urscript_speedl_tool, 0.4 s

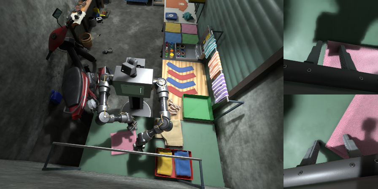R -47 1458 349, 26 90 -36, -60 -14 -79, 58. L -16 1459 161, -16 96 -23, -97 -19 -13, 42. Base. Camera 2278, 2 88 48, 100 -2 0

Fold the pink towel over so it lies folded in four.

speedl(in_tool([-0.001, 0.017, 0.004, -0.16, 0.01, -0.08]), a=5) # right
rq_move(179) # right
speedl(in_tool([0.000, 0.010, 0.001, -0.20, -0.01, -0.05]), a=5) # left
rq_move(194) # left
set_base([0.000, 0.000, 0.002])
